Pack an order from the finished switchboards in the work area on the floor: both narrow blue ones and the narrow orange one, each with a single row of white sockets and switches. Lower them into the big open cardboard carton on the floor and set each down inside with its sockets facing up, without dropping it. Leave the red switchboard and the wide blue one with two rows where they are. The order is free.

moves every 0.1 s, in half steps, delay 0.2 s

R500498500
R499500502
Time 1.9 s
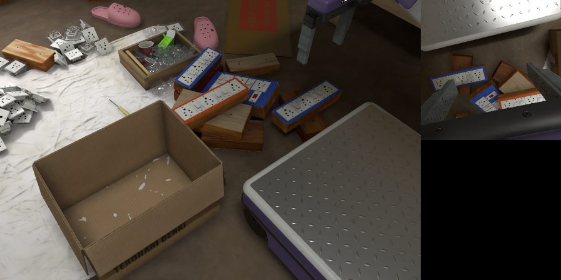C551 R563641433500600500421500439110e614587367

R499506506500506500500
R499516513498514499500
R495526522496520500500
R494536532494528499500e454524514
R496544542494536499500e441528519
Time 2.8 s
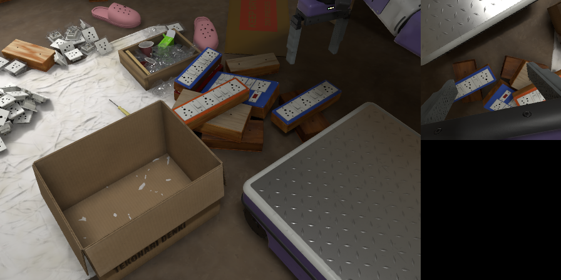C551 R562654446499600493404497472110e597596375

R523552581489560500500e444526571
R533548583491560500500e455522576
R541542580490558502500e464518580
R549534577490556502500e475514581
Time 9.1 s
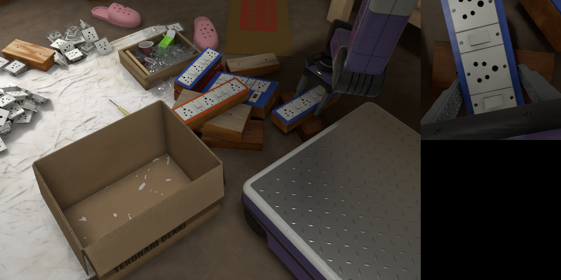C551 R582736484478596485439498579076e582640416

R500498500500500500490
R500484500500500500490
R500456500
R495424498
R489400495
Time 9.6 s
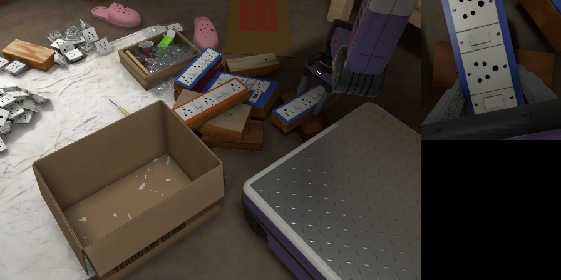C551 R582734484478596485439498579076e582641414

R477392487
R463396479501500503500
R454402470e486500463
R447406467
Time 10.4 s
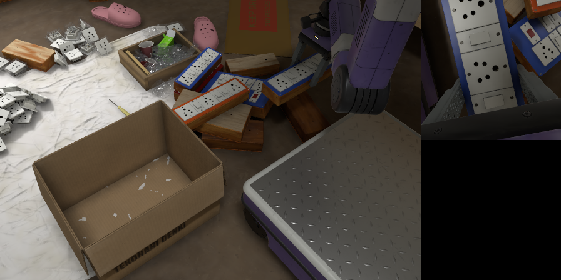C551 R566693474477596487439496579076e578640398

R410462446499500502500
R406474445e507492461
R406484445501500503500e509492467
R405490444
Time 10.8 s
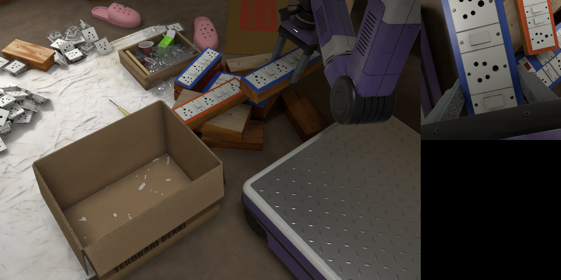C551 R547684463477596487439496579076e578639389

R405494442
R405496442
R405498444
R405496444
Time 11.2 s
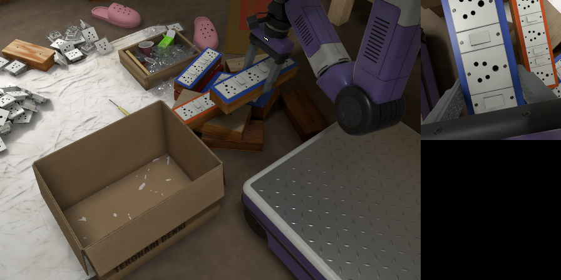C551 R526682450476596488439495579076e579637384

R405496444501500503500
R405496444
R405496444
R405498444
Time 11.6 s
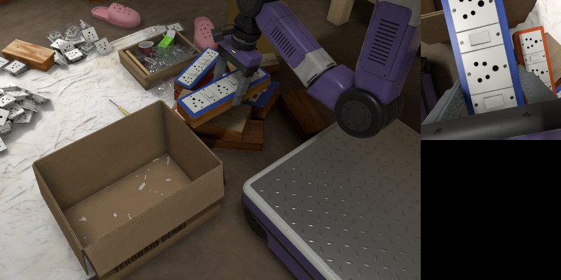C551 R505683437476596488439495579076e578638387

R416498453
R437496465500498504500
R462494478
R484496491499500502500
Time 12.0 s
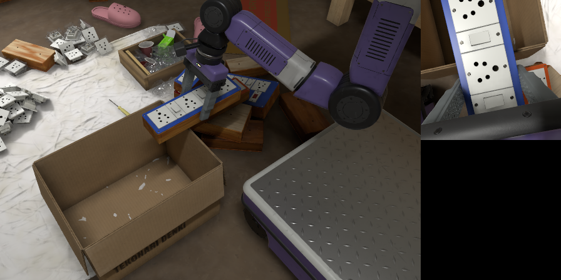C551 R486683425476596488439494579076e575640397

R497496501
hold
hold
hold
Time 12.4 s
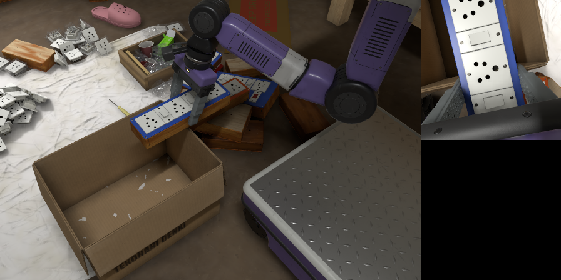C551 R482683423475596488439494579076e575640398

hold
R501496503
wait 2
R502496501
hold
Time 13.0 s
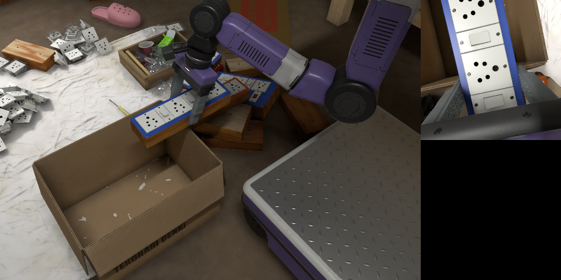C551 R482683424475596488439494579076e575640399

R496494498
R481494489
R462496476
R441496465
R426496456
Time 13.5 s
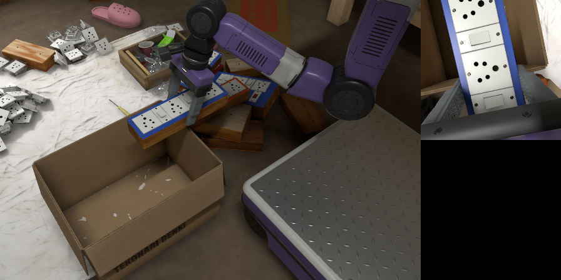C551 R478683421475596488439494579076e573640404

R420496453
R418496452
R418494452498500504500e418466575
R424494455e419466549
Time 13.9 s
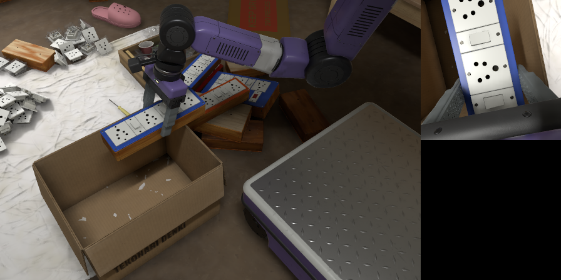C551 R461683411476596489439494579076e560637429

R440494462e436472526
R457492474
R477492487
hold
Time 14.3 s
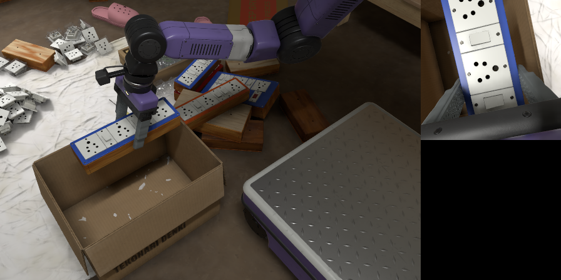C551 R448683403475596488439493579076e546630436

hold
hold
R515498507495500496500
R526502510490500493500
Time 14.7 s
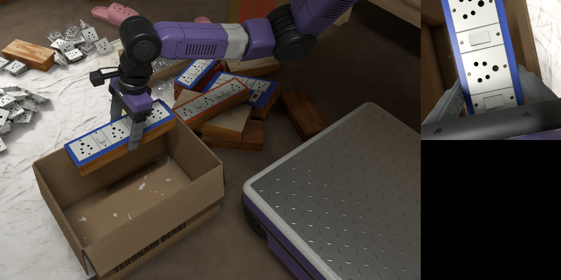C551 R447683402474596488439493579076e545630436

R521520507491500496500
R507540503
R502558501
R500572500500500500500
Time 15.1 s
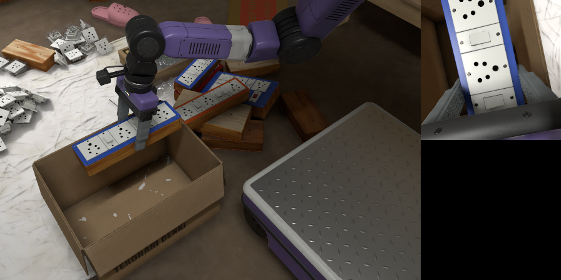C551 R451689404478596483439500579076e549632435

R501586498e499502493
R500592500e495500496
R501596503e491498491
R503598499e483496490
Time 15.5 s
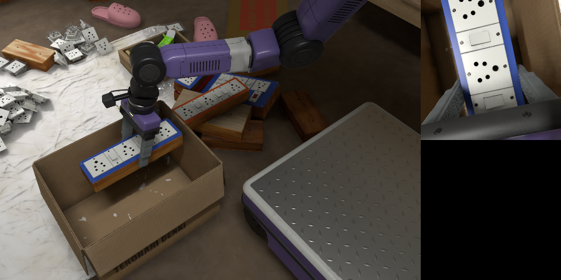C551 R451708404478596483439500579076e548632433

R503596499
R500594500
R499590502
R500580500
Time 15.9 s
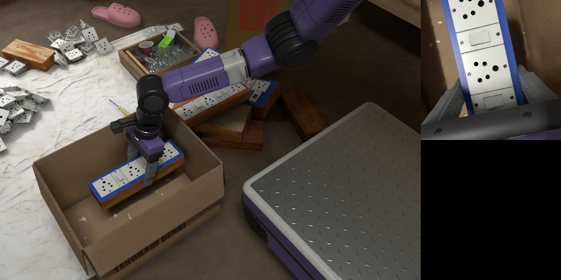C551 R451730404478596483439500579076e543630430

R499556502
R499532502
R500522500
R498516499
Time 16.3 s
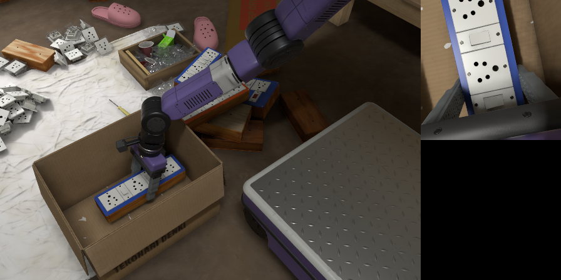C551 R451744404478596483439500579076e533627425

R498506499
hold
hold
R504502500498500499524
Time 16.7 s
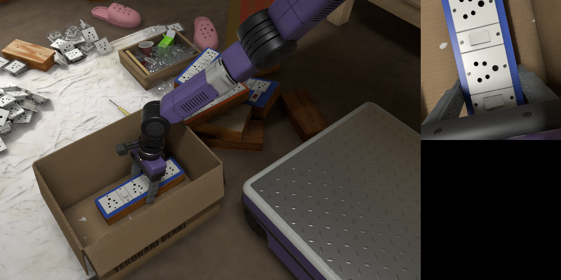C551 R450746404477596483439499579076e530625423

R504500500
hold
hold
R500496500
hold
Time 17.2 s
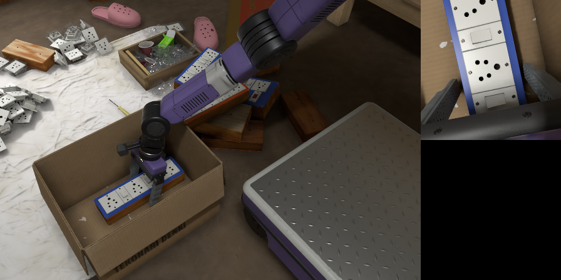C551 R451747404478596483439500579100e530625423

R500496500
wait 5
R499496497
hold
hold
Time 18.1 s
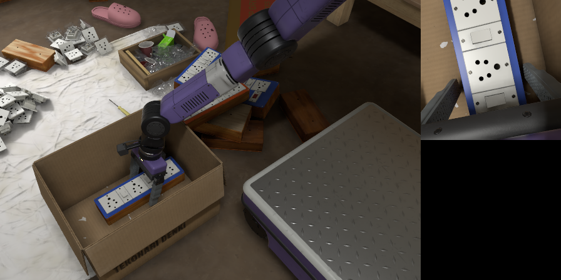C551 R451747404478596483439500579100e530625423

hold
R500472500
R500444500
R500422500501500498500e555522538
R500406500e551518532
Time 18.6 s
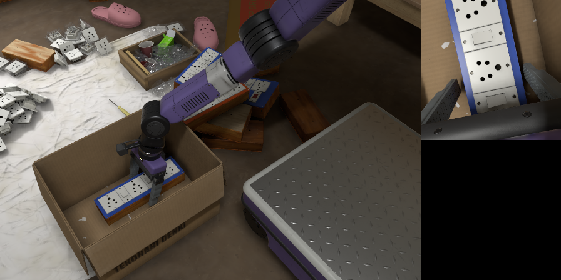C551 R451743404478596483439500579100e536628427

R502396501e545514522
R502394501501500498500e535510514
R502392501e523506513
R503392503501500498500e514502513
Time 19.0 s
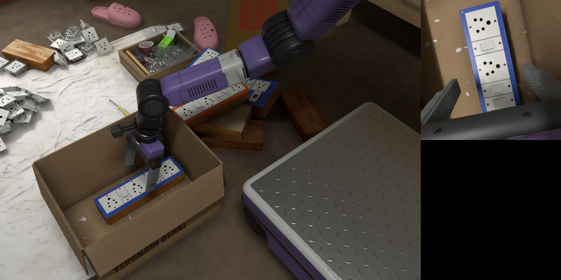C551 R451722404478596483439500579100e546631432

R509394513503500497500e514502513
R522400525e518502513
R536414542502500495500e527506512
R546430558503500493500e533508509
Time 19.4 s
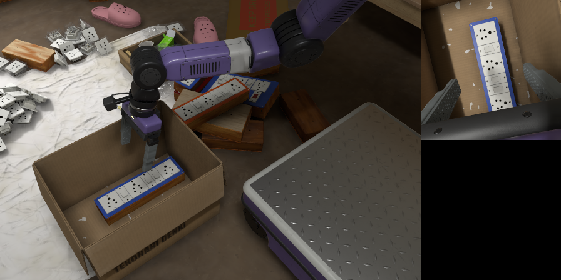C551 R452699406479597485439499579100e551632435

R558452570505500494500e540512503
R565472580505500494500e548512495
R568488583505500494500e548514486
R568498583505500494500
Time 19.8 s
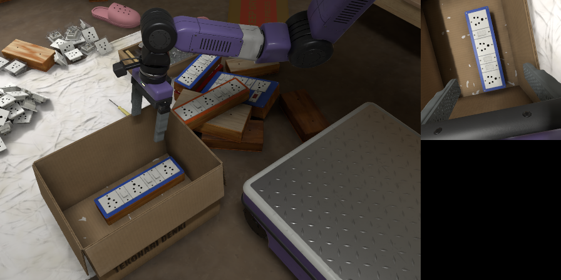C551 R463686419482598488439499579100e560635435

R568506583505500494500
R568510583506500492500
R568516583506500492500
R568520583505500494500
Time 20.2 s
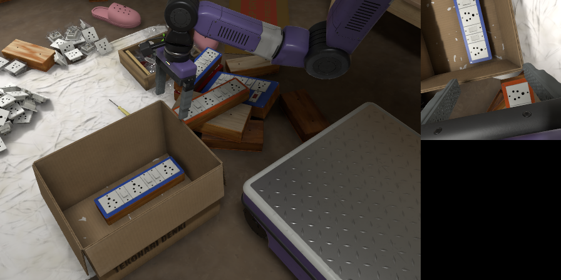C551 R477686438486599491439498580100e569638428

R569524581505500494500
R567526581505500494500
R565530580505500494500
R561532574
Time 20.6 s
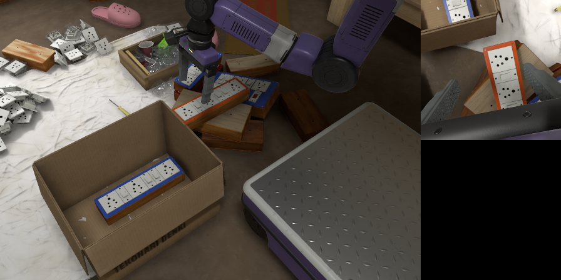C551 R492691456490599495439498580100e573640420

R548526559502500495500
R534518542504500495500
R519508522
hold
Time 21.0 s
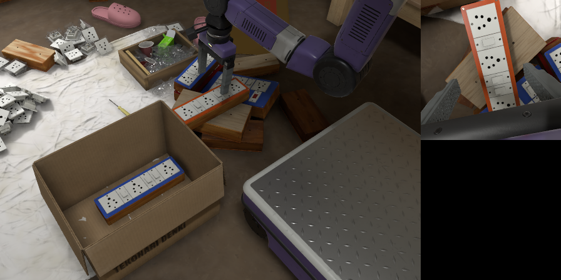C551 R504698471494600497439498580100e574640419

hold
hold
R493522497501500498500
R485546493502500495500
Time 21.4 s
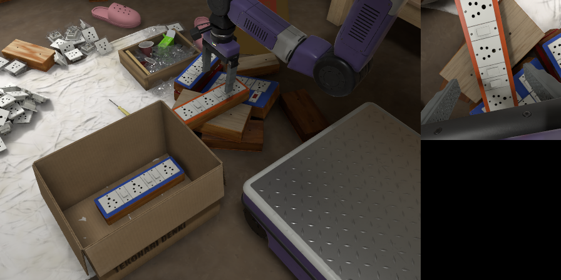C551 R505698472494600498439498580100e574640419

R484562491505500494500e503498523
R484568491505500494500e504496526
R489564495503500497500e500496520
R493554497
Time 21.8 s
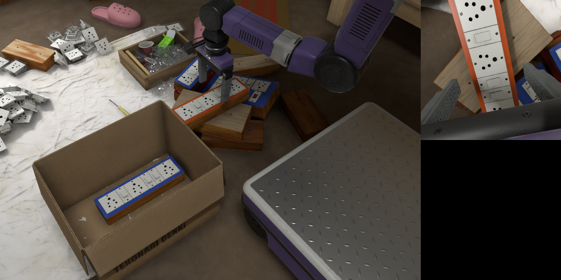C551 R502711471499600501439499580100e574639424

R497544501
R500536500
R500520500
R500506500
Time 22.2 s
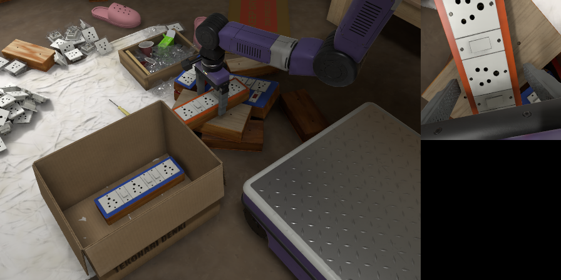C551 R501722470499600501439498579100e574639426

hold
hold
R500496500500500500460
R500496500500500500460
R500498500500500500460
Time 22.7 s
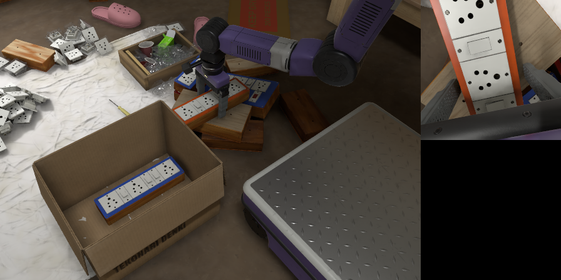C551 R501723470499600501439498579100e574639427

R500498500500500500460
R500498500500500500460
R500498500500500500490
R500494500500500500490
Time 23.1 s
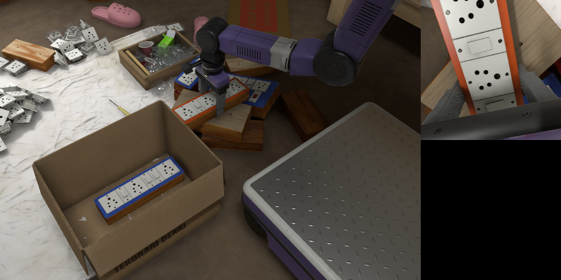C551 R501723470499600501439498579076e574639427

R500470500500500500490
R500442500
R500418500
R500400500
R500390500
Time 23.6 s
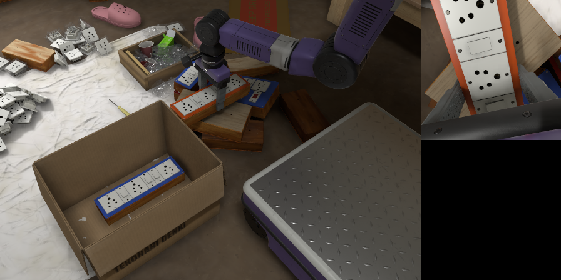C551 R501713470499600501439498579076e574639424

R498390495e505496528
R492396479
R484410458
R471438428
